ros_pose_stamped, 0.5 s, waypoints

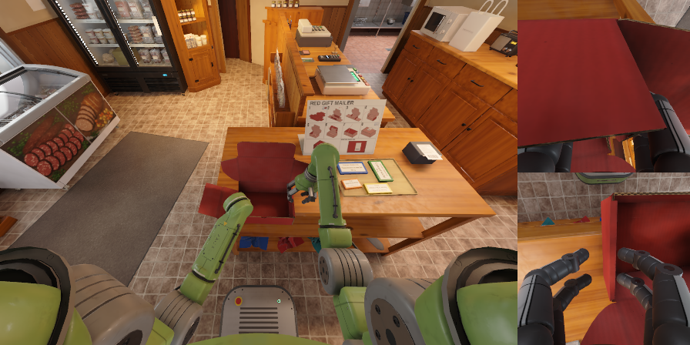R 476 -165 968, 1 16 -99, 4 99 16, 34, tips 19 -25 147, 18 25 147, -18 25 147, -18 -24 146. L 484 90 886, 50 10 -86, 3 99 13, 0, tips 18 10 146, 18 -4 146, -18 -7 146, -18 7 146. Base. Head 0 52. Camera 106 -1 1603, 62 0 -78, 0 -100 0
right_pose: {position: {x: 0.4759, y: -0.1649, z: 0.9684}, orientation: {x: 0.021, y: 0.997, z: 0.079, w: 0.001}}
right_gripper: {position: 0.0340}
right_thumb: {thumb_x: 0.0188, thumb_y: -0.0250, thumb_z: 0.1466}
right_index: {index_x: 0.0184, index_y: 0.0251, index_z: 0.1466}
right_middle: {middle_x: -0.0184, middle_y: 0.0251, middle_z: 0.1466}
right_ring: {ring_x: -0.0184, ring_y: -0.0245, ring_z: 0.1462}
left_pose: {position: {x: 0.4842, y: 0.0896, z: 0.8865}, orientation: {x: 0.032, y: 0.964, z: 0.060, w: 0.255}}
left_gripper: {position: 0.0000}
left_thumb: {thumb_x: 0.0183, thumb_y: 0.0100, thumb_z: 0.1459}
left_index: {index_x: 0.0184, index_y: -0.0037, index_z: 0.1458}
left_middle: {middle_x: -0.0184, middle_y: -0.0066, middle_z: 0.1456}
left_ring: {ring_x: -0.0184, ring_y: 0.0073, ring_z: 0.1458}
base: {forward: 0.0000, left: 0.0000, turn_left: 0.000}
head: {pan: 0.000, tilt: 0.902}

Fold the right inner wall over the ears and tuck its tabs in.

right_pose: {position: {x: 0.4762, y: -0.1684, z: 0.9607}, orientation: {x: 0.017, y: 0.997, z: 0.079, w: 0.001}}
right_gripper: {position: 0.0341}
right_thumb: {thumb_x: 0.0188, thumb_y: -0.0252, thumb_z: 0.1467}
right_index: {index_x: 0.0184, index_y: 0.0249, index_z: 0.1466}
right_middle: {middle_x: -0.0184, middle_y: 0.0250, middle_z: 0.1466}
right_ring: {ring_x: -0.0184, ring_y: -0.0248, ring_z: 0.1463}
left_pose: {position: {x: 0.4840, y: 0.0910, z: 0.8814}, orientation: {x: 0.032, y: 0.966, z: 0.062, w: 0.251}}
left_thumb: {thumb_x: 0.0187, thumb_y: -0.0029, thumb_z: 0.1392}
left_index: {index_x: 0.0164, index_y: 0.0090, index_z: 0.1409}
left_middle: {middle_x: -0.0204, middle_y: 0.0054, middle_z: 0.1406}
left_ring: {ring_x: -0.0204, ring_y: -0.0067, ring_z: 0.1398}
base: {forward: 0.0001, left: 0.0000, turn_left: 0.000}
